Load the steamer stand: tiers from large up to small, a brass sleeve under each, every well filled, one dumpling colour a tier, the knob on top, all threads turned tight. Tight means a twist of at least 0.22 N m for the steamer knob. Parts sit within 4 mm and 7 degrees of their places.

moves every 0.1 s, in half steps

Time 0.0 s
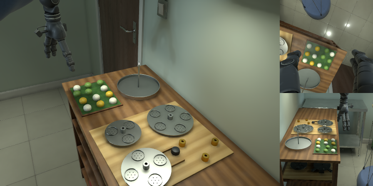C535 R415618483499600500428500570152t500408677i515590678m485590678e478492402

R498498498
B503504502
B511515505
R495500505 B519527509
B523534512
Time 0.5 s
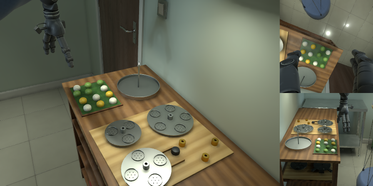C535 R410617494499600500427499568152t500408677i515590678m485590678e475493412

B522532511
B516523508
B507511504
hold
hold
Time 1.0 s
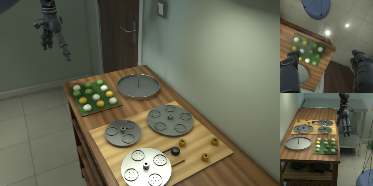C535 R405617504499600500426499567152t500408677i515590678m485590678e471492426

hold
hold
hold
hold
hold
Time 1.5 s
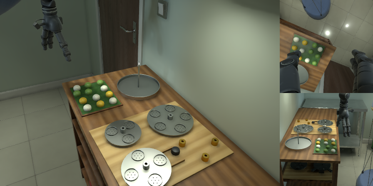C535 R405618505499600499425500567152t500408677i515590678m485590678e470492427

hold
hold
hold
hold
Re500506500
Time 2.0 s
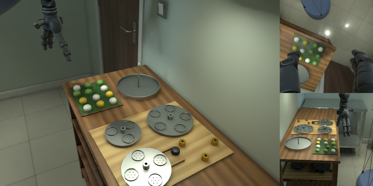C535 R405618505499600500426499567152t500408677i515590678m485590678e471492426

Re500508498
R498496498e500510498
Re499510496
Re497512496
Re497516494
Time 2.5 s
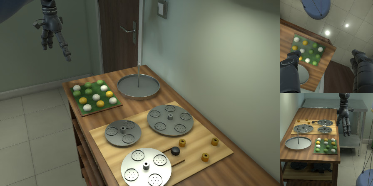C535 R405618505499600500425499567152t500408677i515590678m485590678e470494425

R496496501e497516494
Re497516494
Re497516492
Re495520493
Re495520493
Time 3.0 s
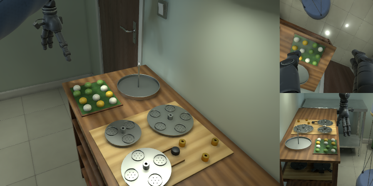C535 R405618505499600500425499567152t500408677i515590678m485590678e470498423

Re495520493
Re495520493
Re495520493
R496498499e495520493
Re495520493
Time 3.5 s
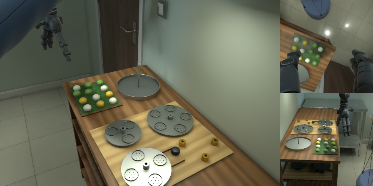C535 R405617505499600500425499567152t500408677i515590678m485590678e468502420

Re495520493
Re493520493
Re492520491
Re492522491
Re492522491
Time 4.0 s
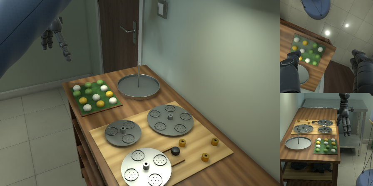C535 R405618505499600500425499567152t500408677i515590678m485590678e467507417

Re490522492
Re490522492
Re491522494
R498500498e493518495
Re493514497
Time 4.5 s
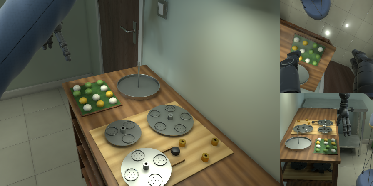C535 R405618505499600500425499567152t500408677i515590678m485590678e464511414

Re496512499
Re496512501
hold
Re498508502
hold
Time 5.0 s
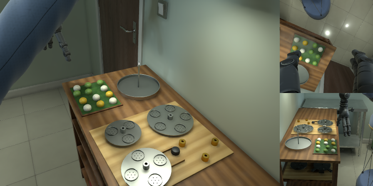C535 R405618505499600500425499567152t500408677i515590678m485590678e463513413

hold
hold
hold
R512504490t500504500i500496500m500496500e505490485
R531508478502500500500t500512500i500488500m500488500e514478467
R553512464506500499500e541486454
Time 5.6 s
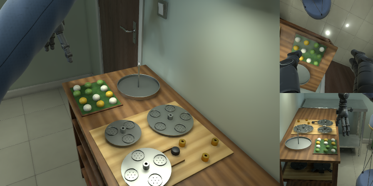C535 R408619503499600500426499567150t500413677i515585679m485585679e465510409

R569518453506498497500t500510499i500490499m500490499e563502446
R578522447506498499500t500508499i500490499m500490499e573510440
R580524445506500499500t500507500i500489500m500489500
R580522445506500497500t500506500i500488500m500488500
R578520447506498497500t500506500i500487500m500487500e565512433
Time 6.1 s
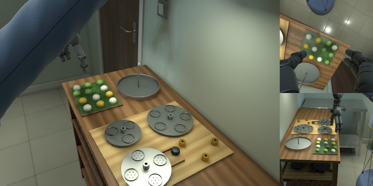C535 R430625489501600506425496566118t500427677i515568678m485568678e484512392

R578522447506498497500t500507500i500488500m500488500e561512430
R580522445506500497500t500508500i500488500m500488500e560516428
R582522445506500497500t500508500i500488500m500488500e560520426
R582522445506498497500t500509500i500488500m500488500e556522425
R580522447506498497500t500509500i500488500m500488500e553524423
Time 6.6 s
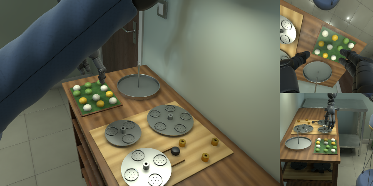C535 R453632475502599513424494565088t500438677i515549678m485549678e500516371

R580522447506500497500t500510500i500488500m500488500e549526422
R578520445506500497500t500510500i500488500m500488500e555542421
R580522445505500495500t500511500i500495500m500495500e557548419
R582522447505500495500t500512500i500495500m500495500e548542418
R580522447506498497500t500512500i500496500m500496500e539536414
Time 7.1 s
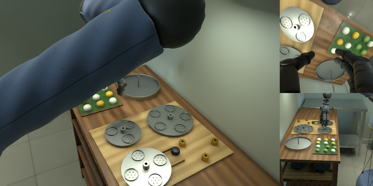C535 R477638460505598519423492564060t500454677i515536678m485536678e515525349

R578520445506498497500t500512500e535536410
R580520445506500497500t500504499i500495499m500495499e531536411
R580520447506500497500t500503500i500499500m500499500e529538412
R580522447506500497500t500504499i500497499m500497499e527542410
R580522447508500497500t500511498i500493499m500493499e520544409
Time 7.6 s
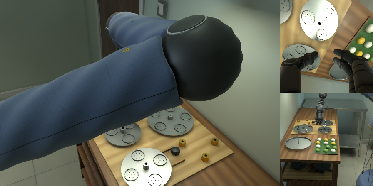C535 R500645446506597524423489562045t500464676i515532678m485532678e523535324

R580522445507500495500t500501500i500499500m500499500e516544410
R580520445505498495500t500499501i500503501m500503501e513544414
R580520445506498497500e510546417
R580520447506500497500e507548415
R580522447506500497500t500499500i500501500m500501500e504548420
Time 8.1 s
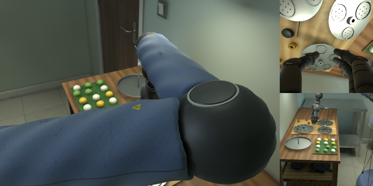C535 R523651431508595530422487561043t500466677i515532678m485532678e526546300

R580522445508500497500e500548421
R580520447508500497500e500558421
R576520448506500497500e499562427
R569520453506500497500e495548440
R551512467
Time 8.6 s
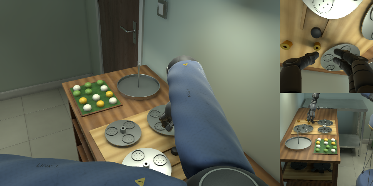C535 R545658418509593536421485559044t500466677i515532678m485532678e526560280

R531504478502500498500
R512502490502500498500
hold
hold
hold
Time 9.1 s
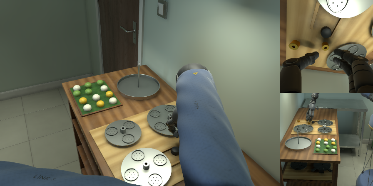C535 R550659415510592538421485559044t500466677i515532678m485532678e525562276

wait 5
R494494501
R494492501
hold
hold
R498508498t500502500i500498500m500498500
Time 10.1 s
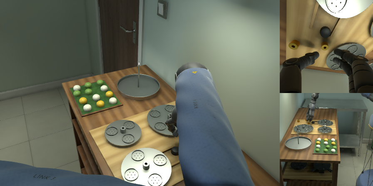C535 R549659415510592538421485559044t500466677i515532678m485532678e525562277

R498518498t500510500i500490500m500490500
R496526501t500512500i500488500m500488500e505522503
R496528501t500512500i500488500m500488500e507532503
R498520500t500502500i500498500m500498500e506532497
R498512498t500505499i500496499m500496499e502514498
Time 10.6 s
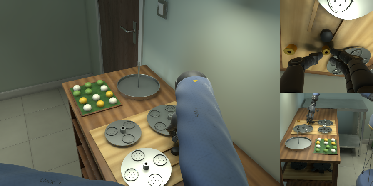C535 R549665415510592537421485559020t500478677i515521678m485520678e526567277

R496506499t500504498e502510498
Rt500507498i500494499m500495499e500504500
Ri500493498m500496499
R498496500t500506498m500496499
Rt500507498i500491497m500496499
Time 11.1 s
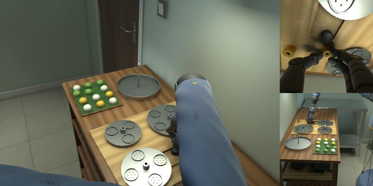C535 R549667415510592538421485559017t500480676i515521678m485516677e526567277

Rt500508498i500490497
Rt500508497i500489497m500497499
Rt500509497i500488496m500497499
hold
R498494500t500510496i500486495m500497499
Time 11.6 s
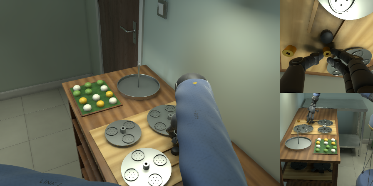C535 R549667415510592538421485559013t500481676i515522679m485512676e526567277

R496480503
R493466507t500512496i500484495m500497499
R483456529500498500500
R473454556
R467458577498498498500
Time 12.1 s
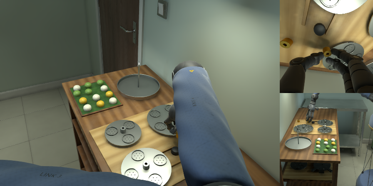C535 R546659421510592538420485558011t500482676i515522679m485509675e527563282

R463462588500496498500e513464583
R459464591500496500500t500509497i500485495e509464586
R459464591t500508497i500486495m500501500e507468586
R459464591502496500500e503474587
R459464591t500507497e501476585
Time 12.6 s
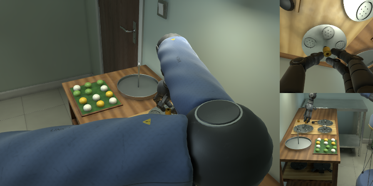C535 R536650446509592538418485556011t500482676i515522679m485509675e529553307

R459466589500498500500i500485495m500502501e497474588
R459464591500496500500m500501501e495476586
R459464591t500509497i500485495e493480585
R459466589502498500500m500499500e489480585
R459464591502496500500e485480586
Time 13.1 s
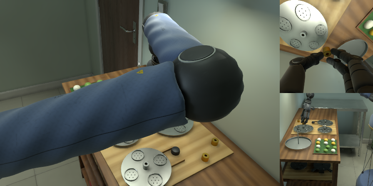C535 R525641471508592538417485554012t500481676i515522679m485510676e526545331

R459464591e483482586
R459464591502498500500t500508497i500486495m500501500e479484587
R459464591502496500500i500487495e477484585
R459464589t500507497e473486586
R459464589502498498500i500486495e471488586
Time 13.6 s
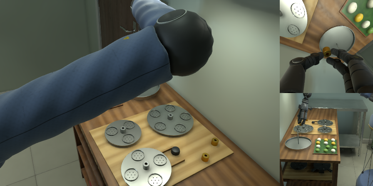C535 R514632496506592538415485551013t500481676i515522679m485510675e519539356

R459466589500496498500t500508497e467490587
R461466588500496500500t500509497i500485495m500499500e464490584
R465470579t500510496m500498499e465494575
R469476564502498500500i500484494e470498562
R479486542
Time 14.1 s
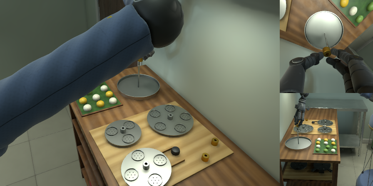C535 R505625518505592538414485549012t500481676i515522679m485509675e509535377

R487498521
R495502507
Rt500511496
hold
hold
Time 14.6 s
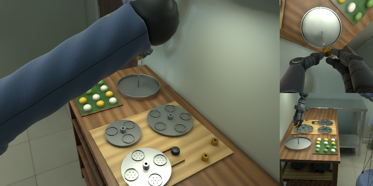C535 R504625521505592539414485548012t500481676i515522679m485509675e508535379

hold
hold
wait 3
Rt500510497
hold
hold
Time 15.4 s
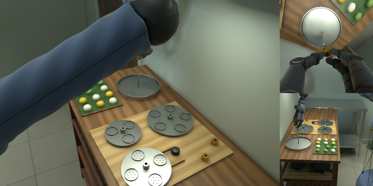C535 R504625521505592539414485548012t500481676i515522679m485509675e508535379

R497498496
R499498494500500502500t500509497i500486495m500501501
R499500492t500508497
R501500492501500504500
R501500494501500504500t500507497i500487495m500501500
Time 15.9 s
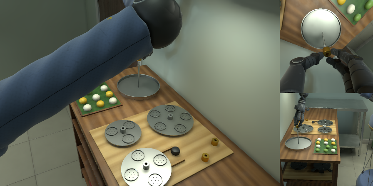C535 R504626520503592539414482548012t500481677i515522679m485510676e510536378

R501500494501500504500i500487496m500501500
R497500494t500506498i500488496
R497502496t500507497i500486495
R498504500t500508497i500485495m500499500
R498506500t500509497
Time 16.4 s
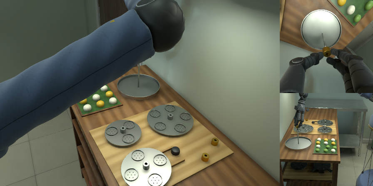C535 R504628519502592539414481548013t500480676i515521678m485510675e511538376

R496506501
R496506499
R496504499
R498504498i500486495
R498504500t500508497i500487495
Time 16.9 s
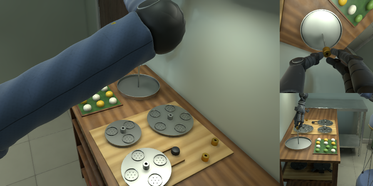C535 R504630519502592539414481548013t500481677i515521679m485510675e511539376

Rm500501500
hold
R496496499i500486495
hold
hold
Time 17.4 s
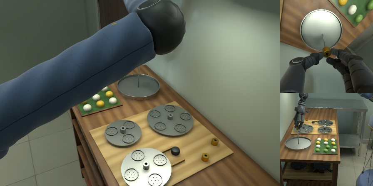C535 R504630519502592539414481548013t500481677i515521678m485511675e512539376

R498510498
R498528500
R498550500e509530506
R498564500e511536506
R498570498e514544508
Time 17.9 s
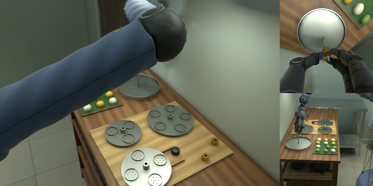C535 R504643519502592539414481548013t500481677i515521678m485511675e513545378

R498572498502500500500e514546508
R498572498e514546508
R498572498e512548510
R498566498e508544513
R498556500e507538507
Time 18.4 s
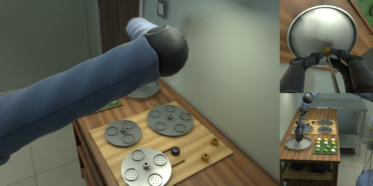C535 R504663519502592539414481548013t500481676i515521678m485511675e516555380

R498536500t500509497i500485495m500499500
R498520498
R498506498
Rt500508497
Ri500486495
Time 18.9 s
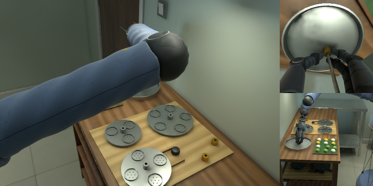C535 R504667519502592540415481548012t500481676i515522679m485510675e517559380

Rt500507498m500501500
R498498500t500505498i500490496
R498498500500498500500t500502499i500496499m500501500
Rt500499500i500501500
Rt500498500i500502500m500502500
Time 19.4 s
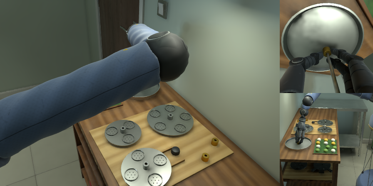C535 R504667519501592540414481547015t500480677i515523679m485511675e517559380

R498494498t500497500i500503500m500503500
R496480499500502500500t500496500i500504500m500505500
R491466496t500491500i500509499m500514502
R474464480496498499500t500492500i500506499m500515502
R459470463494494499500t500494500i500502499
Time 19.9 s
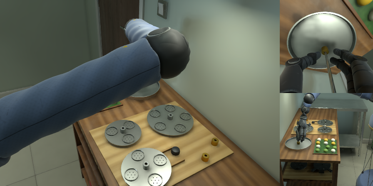C535 R501661516501592538414482547035t500471677i515531678m485524677e517556378

R456478447492492499500m500507501e501476482
R464488437490492500500e504476475
R493488424488490500500e509478462
R525488412486488500500
R551486410484488501500
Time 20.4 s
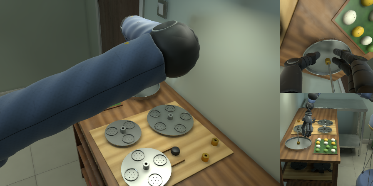C535 R500658495499596529410487541038t500469677i515530678m485529678e519549368

R563488411484488501500
R570488416484488501500e508482454
R571486418484488499500
R571486418484488499500
R573486418484488499500
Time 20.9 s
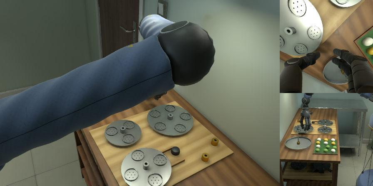C535 R520655472497599516405492531038t500469677i515530678m485529678e522544353

R575488420484488499500e500482476
R573488420484488499500e496478480
R568490425484490499500
R559496433486490499500
R541506454489492498500
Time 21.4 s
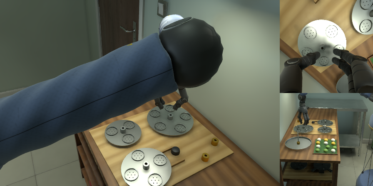C535 R538654453496600503403495522038t500469677i515530678m485529678e523540345

R522516476491496497500
R508512490496498499500
hold
hold
hold
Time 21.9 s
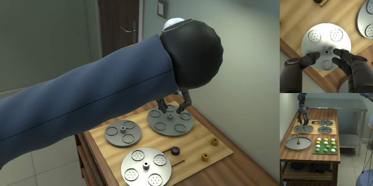C535 R541656450496600501402496521038t500469677i515530678m485529678e523541345

hold
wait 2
R498506500t500505500i500495500m500496500
R498516500
R498524498t500505500m500496500
R498526498t500505500i500495500m500496500
